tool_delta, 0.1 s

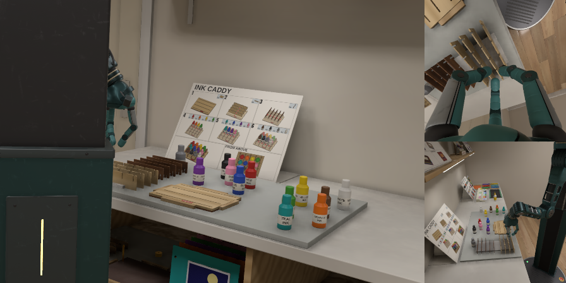R -243 275 1460, 0 100 0, -100 0 4, 17, tips 0 -17 152, 14 8 152, -14 8 152. Base. Camera 405, 1 17 98, 100 -7 0

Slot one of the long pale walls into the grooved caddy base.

R512499527500500500501t500500500i500501500m500501500 B500500500
